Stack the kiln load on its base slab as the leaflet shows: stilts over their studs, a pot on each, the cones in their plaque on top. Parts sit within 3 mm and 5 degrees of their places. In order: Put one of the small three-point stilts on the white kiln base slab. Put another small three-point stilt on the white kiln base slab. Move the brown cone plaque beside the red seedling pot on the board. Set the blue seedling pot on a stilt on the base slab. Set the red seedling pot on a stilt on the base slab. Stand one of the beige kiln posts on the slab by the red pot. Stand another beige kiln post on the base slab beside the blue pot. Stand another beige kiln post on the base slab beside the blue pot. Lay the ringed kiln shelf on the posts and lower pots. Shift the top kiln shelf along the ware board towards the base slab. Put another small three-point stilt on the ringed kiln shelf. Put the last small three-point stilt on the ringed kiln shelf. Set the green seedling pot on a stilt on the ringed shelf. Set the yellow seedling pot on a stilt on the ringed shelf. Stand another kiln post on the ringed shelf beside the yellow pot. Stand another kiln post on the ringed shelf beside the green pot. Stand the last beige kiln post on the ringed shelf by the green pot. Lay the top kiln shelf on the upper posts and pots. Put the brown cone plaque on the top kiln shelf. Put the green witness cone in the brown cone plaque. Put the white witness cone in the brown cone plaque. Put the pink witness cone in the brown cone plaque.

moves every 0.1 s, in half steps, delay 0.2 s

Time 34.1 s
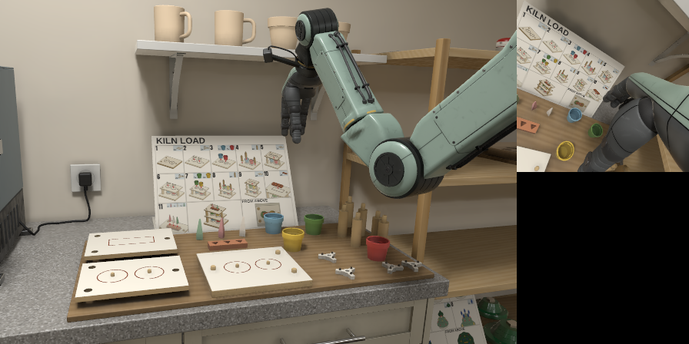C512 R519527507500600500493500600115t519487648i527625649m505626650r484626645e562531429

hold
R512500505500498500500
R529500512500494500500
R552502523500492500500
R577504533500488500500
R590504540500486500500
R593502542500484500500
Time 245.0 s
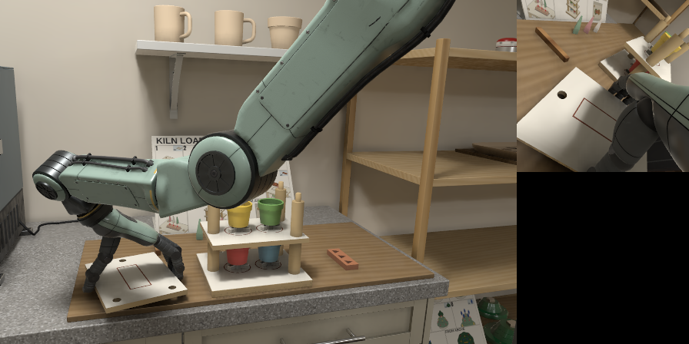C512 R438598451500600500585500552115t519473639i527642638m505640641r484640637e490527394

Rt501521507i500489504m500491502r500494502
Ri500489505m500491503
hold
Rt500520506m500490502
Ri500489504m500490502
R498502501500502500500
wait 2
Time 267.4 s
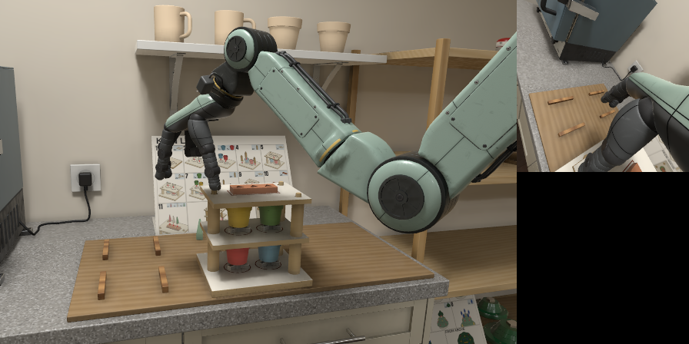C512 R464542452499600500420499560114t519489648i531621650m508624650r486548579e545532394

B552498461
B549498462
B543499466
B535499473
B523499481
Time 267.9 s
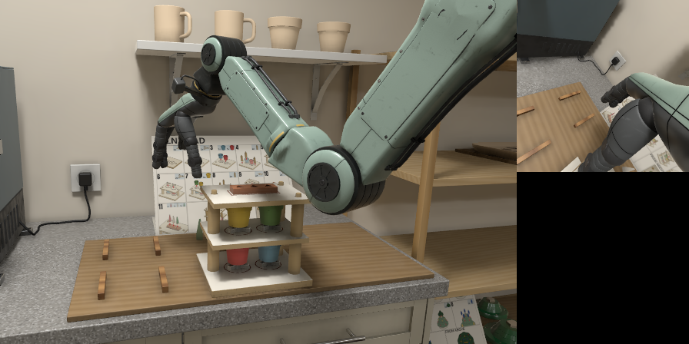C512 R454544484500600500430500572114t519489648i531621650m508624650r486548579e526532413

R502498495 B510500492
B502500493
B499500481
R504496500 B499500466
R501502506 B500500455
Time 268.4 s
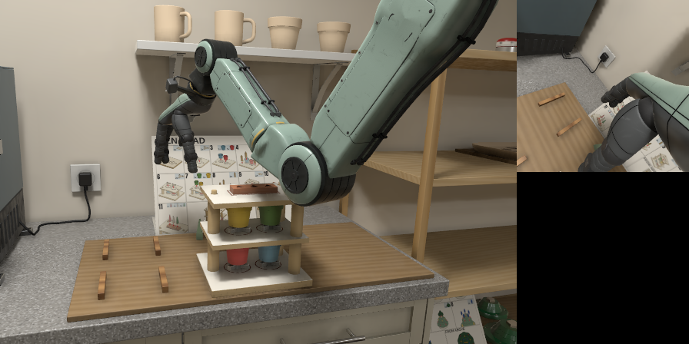C512 R454543494500600500435500576114t519489648i531621650m508624650r486548579e524532419

B500500449
R502502504 B500500447
B500500450
B500500458
B500500469
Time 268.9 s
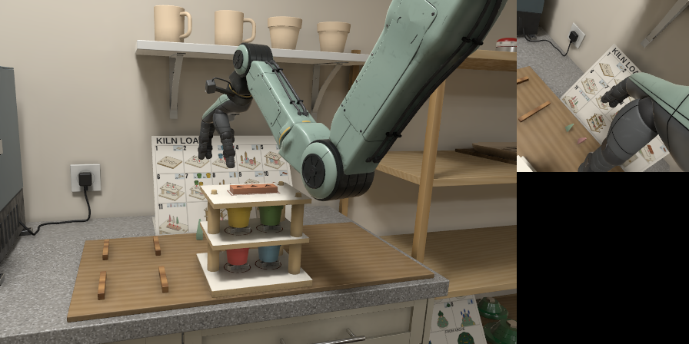C512 R480544515500600500449500586114t519489648i531621650m508624650r486548579e535532428

R496500500 B500500483
R493500499
hold
hold
hold
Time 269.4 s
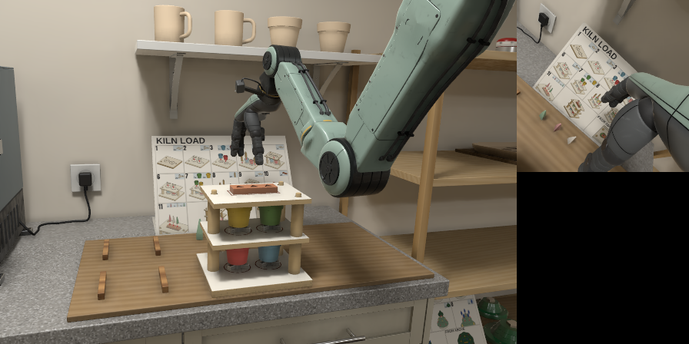C512 R492543522500600500456500590114t519489648i531621650m508624650r486548579e539532430

hold
hold
hold
hold
hold
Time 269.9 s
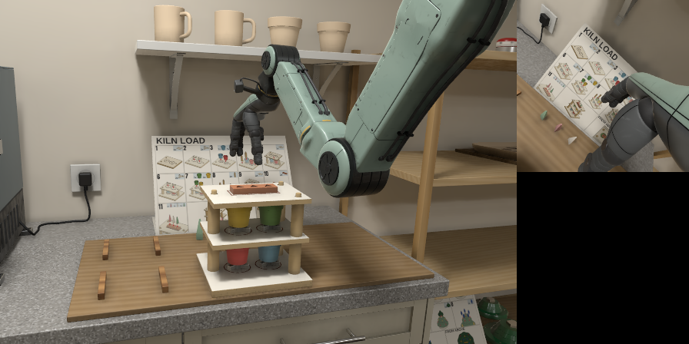C512 R492543522500600500456500590114t519489648i531621650m508624650r486548579e539532430

hold
R484510499501508497500t500507501i500499500m500497500
R465524497504516494500t500510501i500495500m500493500
R445538497505524488500t500512501i500493500m500490500
R428548494507532487500t500511500i501495498m500490500
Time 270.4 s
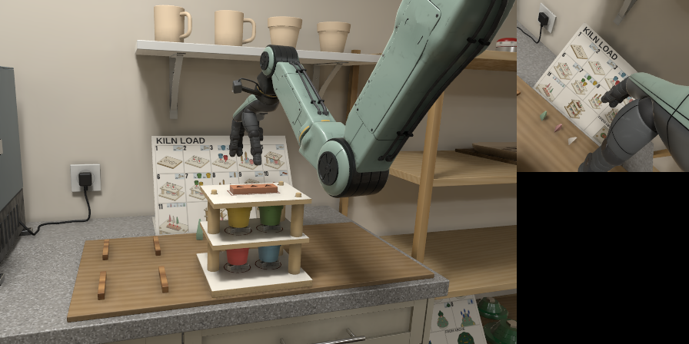C512 R489545522501600501460500592108t519493649i530619651m508622650r486548579e536532429

R420556493509538487500t500511500m500490500
R420560493511538486500t500510500i500497499m500489500
R430564495512532487500t500510500i500494500m500489500
R442570496511526490500t500510500i500491500m500489500
R456576498510520493500t500509500i500490500m500489500
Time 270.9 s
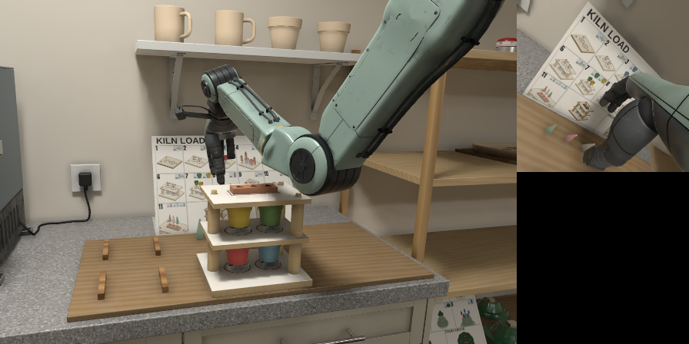C512 R470560520515599505491497600078t519510649i531610650m508606650r486548579e521528425

R468580498506514495500t500508500i500490500m500489500
R483568497504508498500t500508500i500489500m500489500
R493546499t500508500i500489500m500489500
R500524500t500509500i500489500m500489500
R500508500t500510500i500489500m500489500
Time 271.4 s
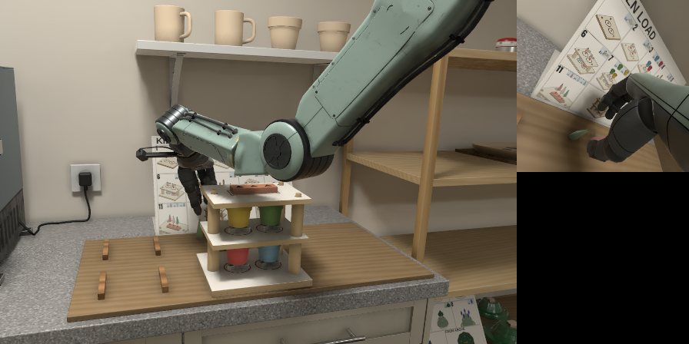C512 R462579520521597507505491600048t519524649i531594650m508588650r486548579e514524425

Rt500511500i500489500m500494500
R500500500t500504500i500489500m500494500
Rt500504500i500494500
Rt500502499i500498499m500498499
Rt500501500i500498500m500499500
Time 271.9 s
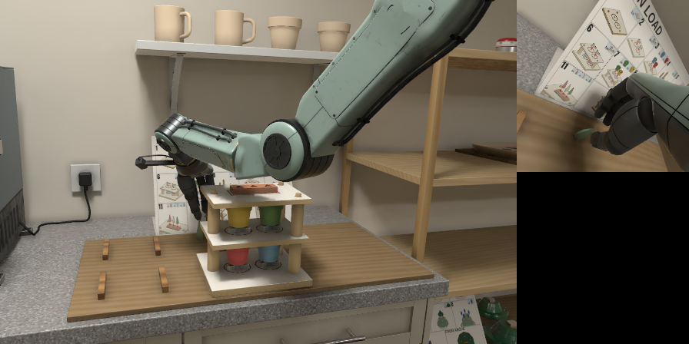C512 R462581520521598508505491599021t519536649i531576650m508575650r486548579e514524425

R502512499t500501500i500498500m500499500
R501530497501500497500t500505499i499496500m500497500r500500499
R501540497t500502500i500499500m500499500r500500501
R500544500m500501500
R500540500r500500501
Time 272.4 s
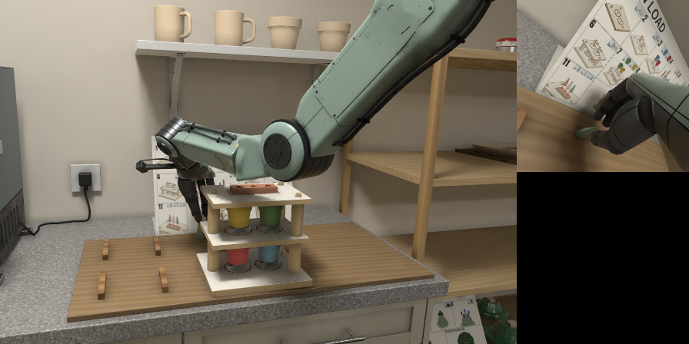C512 R462586520522597508505491599013t520540648i530572650m508572650r486548579e513524425

R500528500m500501500
R500514500
hold
R500500500
Rt500502500i500498500m500499500
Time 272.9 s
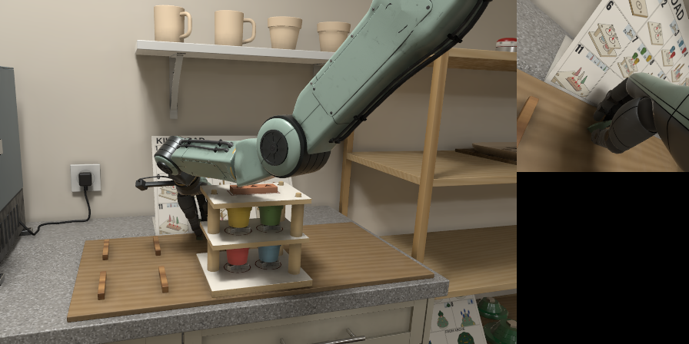C512 R462593520522597508505491599015t519539649i531573650m508573650r486548580e513523426

Rt500505500i500495500m500495500
Rt500506500i500494500
Rt500506500i500494500m500495500
Rt500505500i500494500m500495500
Rt500505500i500494500m500495500
Rt500503499i500497499m500497499
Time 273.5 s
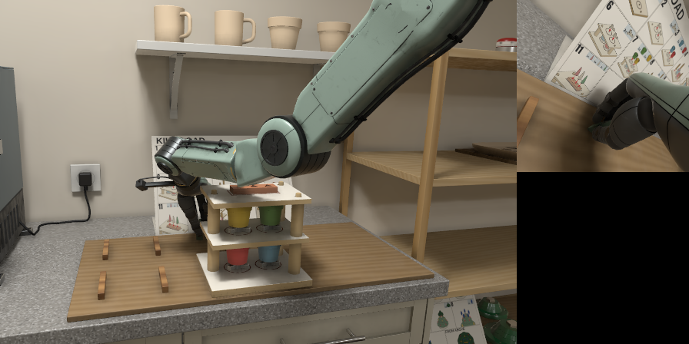C512 R462593520522597508505491599002t520546649i531566650m508568650r486548580e513523426

Rt500505498i499498499m500499499r500500499
Rt501508497i499497498m500498498r500500496
Rt501511496i498496498m500496498
Rt501509497i499495498r500500496
Rt501509497r500500497
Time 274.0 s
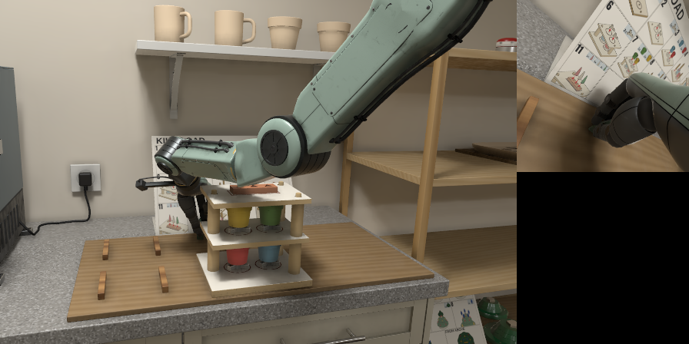C512 R462593520522597508505491599000t519548648i531564650m508565650r486548578e513523426

Ri499494498r500500497
Rr500501497
Rr500501497
R500498500
R500484500r500501497
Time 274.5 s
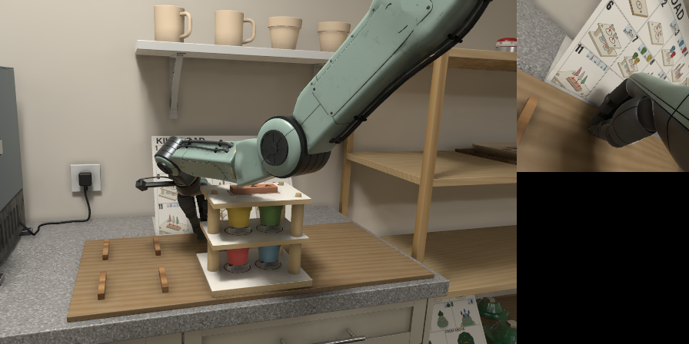C512 R462593520522597508505491599000t519549648i531563650m508565650r486549573e513523426

R502464499
R502438495
R506416490500498500500r500501498
R511410481498496501500
R515412472498496501500
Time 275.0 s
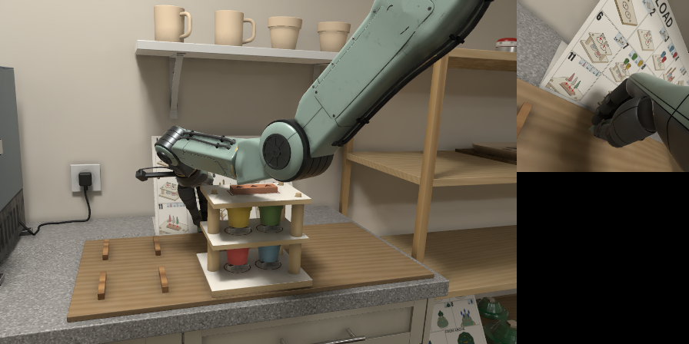C512 R462583519521597508505490599000t519549648i531563650m508565650r486550569e515526423

R521416462498494501500
R525422456498492501500
R529430447498490501500
R535436437498488501500
R539440431498488501500
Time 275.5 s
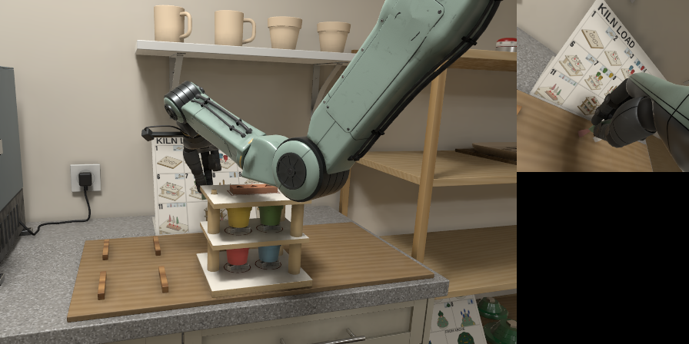C512 R467559510519598510498491600000t519549648i531563650m508565650r486551568e522533416

R541446426496488502500
R543450420496486502500
R544450419498484501500
R543452422499486503500
R542456427496488502500
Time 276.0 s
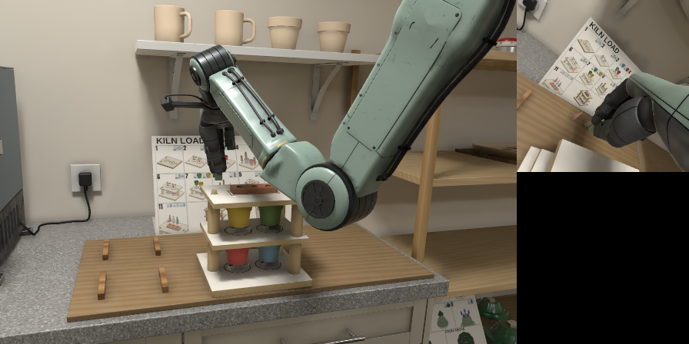C512 R478544489514598512485490598000t519549648i531563650m508565650r486551568e531541406

R538470434496488502500
R531496442498488501500
R526520453497492499500
R513534473497496499500
R504532491
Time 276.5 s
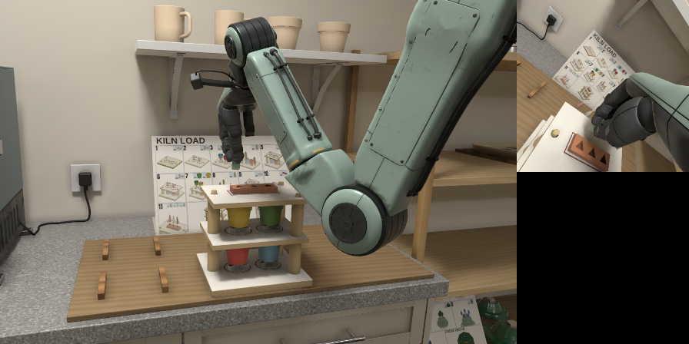C512 R488537471510599513474490596000t519549648i531563650m508565650r486551568e541546396

R502518499
hold
hold
Rt502509497m499495497r500501500
R499502498
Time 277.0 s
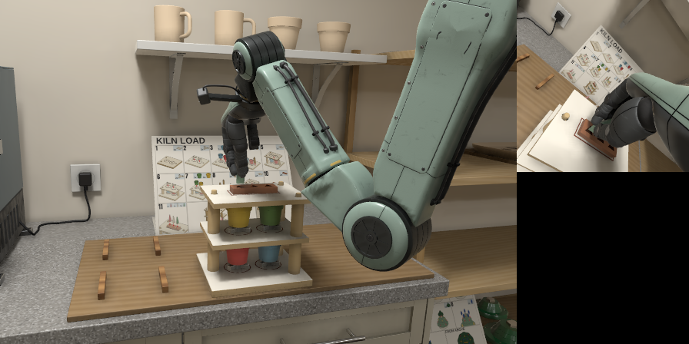C512 R490542469510599512473491596000t519549648i531563650m508565650r486551568e544547393

R500506500
R500510500502502499500
R500512500m500497499
R500514500
R500514500
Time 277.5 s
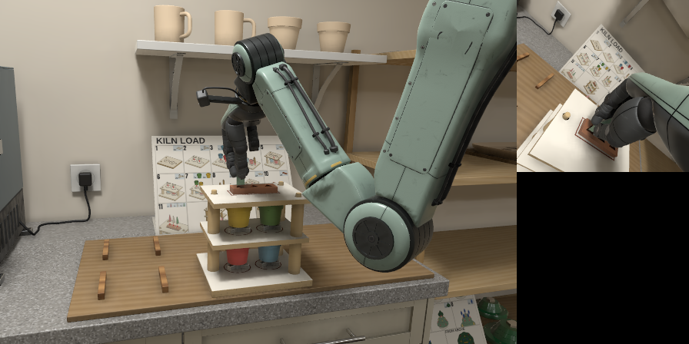C512 R489543469510599513474490596000t520549648i531563650m508564649r486552568e545547392

R500510500
hold
R500502500
hold
hold
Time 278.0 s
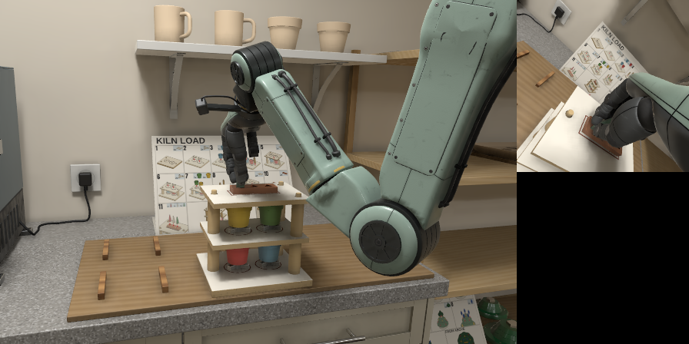C512 R489546469510599513474490596000t520549648i531563650m508564649r486552568e546547391

R500500500t501505498i499497499m500498499
Rt500501500i500499500m500499500
Rt500499500i500501500m500501500
hold
Rt500499500i500501500m500502500
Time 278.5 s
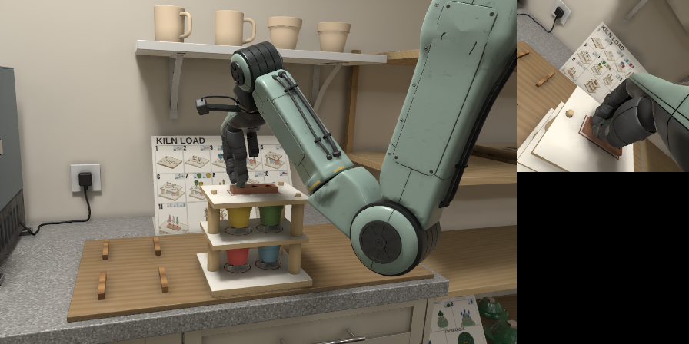C512 R490546469510599513474490596000t520548649i532564650m508565649r486552568e546547391

Rt500499500i500501500
Rt500496500i500505500m500505500
Rt500492500i500510499m500510500r500498505
Ri499510499r500499506
Rt500495500i499506500m500504501r500499506
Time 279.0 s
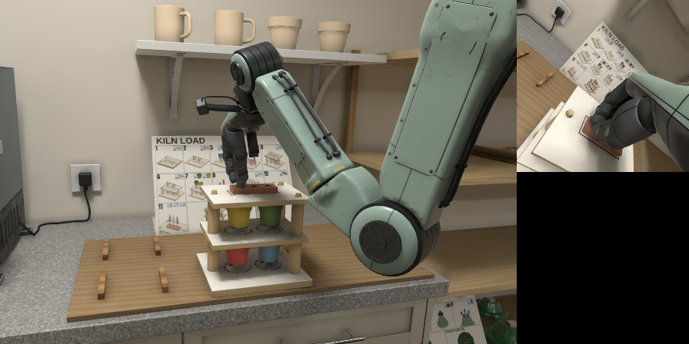C512 R490546469510599513474490596007t519544648i531569650m508571649r486551569e546547391

Ri500501501r500499506
Rt500499500r500498505
Ri500499500r500498505
hold
Rt500499500
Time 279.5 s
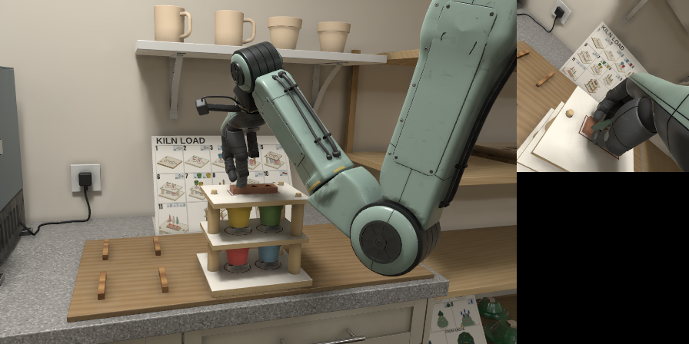C512 R490546469510599513474490596017t519539648i531574650m508575650r486549578e546547391

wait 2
R500480500
R500460500
R499442503500498500500
R500432509498494501500t500501500i500499500m500499500
R503446532496480500500t500502500r500500499
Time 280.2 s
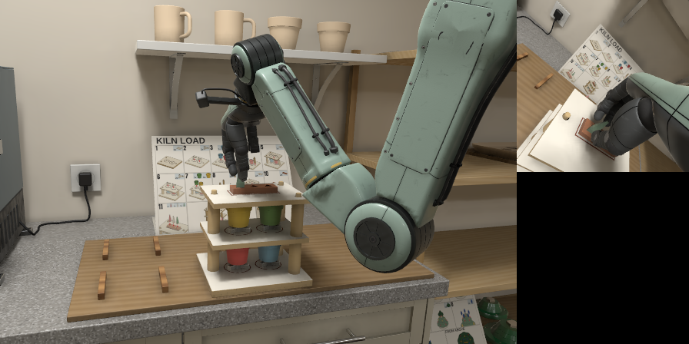C512 R490540469510599513473490596017t519538648i531574650m508575650r486548580e542546395

R504474556493466499500t501506499i500497499m500497499r500501497
R505510567494460501500t501500500i500499500m500499500r501500500
R505538572495458503500t500499500r500500501
R505554576493454504500i500501501
R506558578493452504500
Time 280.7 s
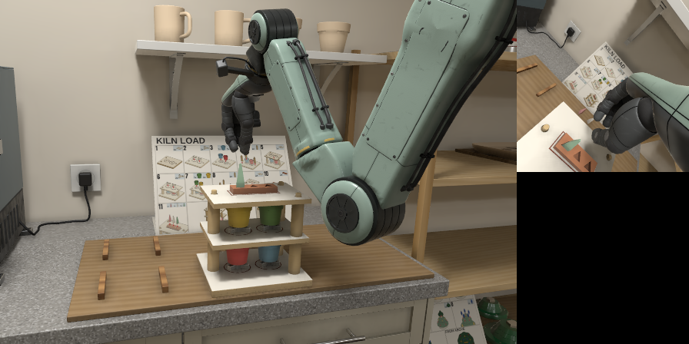C512 R490533481507599511449494586013t520541648i531572650m508573650r487548579e540543408

R505562580496452504500
R503562581496452506500
R505560576496454506500
R506554569498456505500
R505550563498462505500
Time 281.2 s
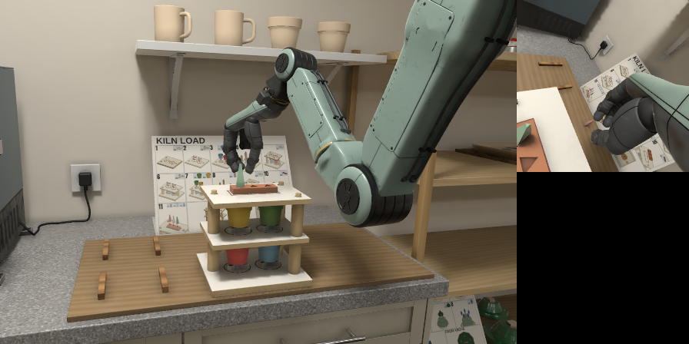C512 R491549503500600506416497554015t520539648i531573650m508573650r486548580e546538422

R502544557498466505500
R502542553500466504500
R502542548500470504500
R504540543500474504500
R502536539502476504500
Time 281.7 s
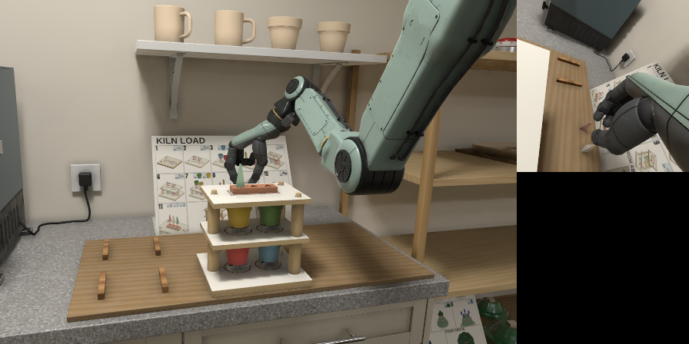C512 R492562519495600503402495521015t520539648i531573650m508573650r486548580e547529438

R502540535501480502500
R500554527501484502500
R500562518501488502500
R500552509
R501534502
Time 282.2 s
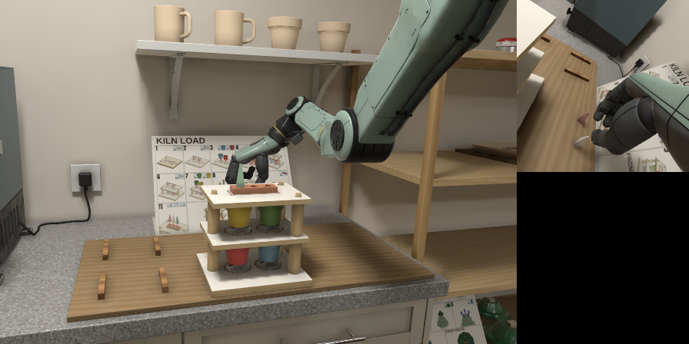C512 R492575529492600501400492501015t520539648i531573650m508573650r486548580e546518450

hold
R499502498
hold
hold
R500518500
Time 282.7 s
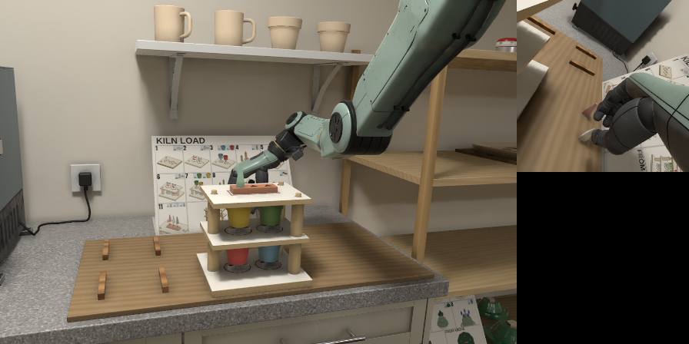C512 R492581529492600501400492500015t520539648i531573650m508573650r486548580e546517451

R500534500
R500542500
R498542501
R500536500
R500526500
